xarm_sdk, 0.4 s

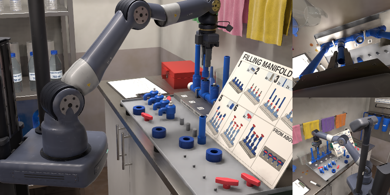R 511 405 222, 0 0 -100, 42 -91 0, 20. Base. Camera 473 -1126 580, -12 94 -31, 99 13 -1
arm.set_servo_cartesian([511.2, 405.3, 221.5, -179.8, 0.2, 24.9])
arm.set_gripper_position(156)
base.move(0.0, 0.0, 0.0)

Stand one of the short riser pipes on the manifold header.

arm.set_servo_cartesian([512.0, 405.5, 204.6, -179.8, 0.2, 24.9])
arm.set_gripper_position(0)
